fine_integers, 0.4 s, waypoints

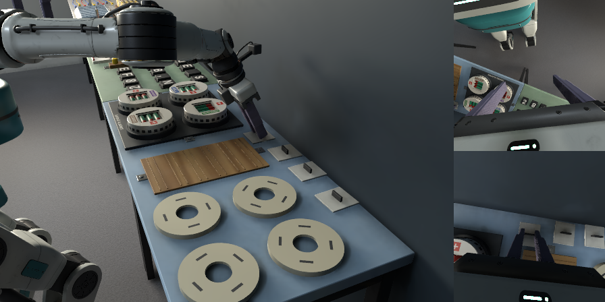R 527 -504 13, 36 -22 -91, -51 -86 0, 27. L 328 89 285, 0 0 -100, 0 100 0, 128. Base. Camera -248 -979 483, 69 52 -51, 59 -81 -2
52712,-50357,1257,28556,-7809,6331,2671,32754,8921,28466,12,-31413,9,12800,0,0,0

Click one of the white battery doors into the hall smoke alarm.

53322,-48255,5205,28559,-7808,6340,32,32752,8920,28467,12,-31413,9,12800,-10,-6,-1
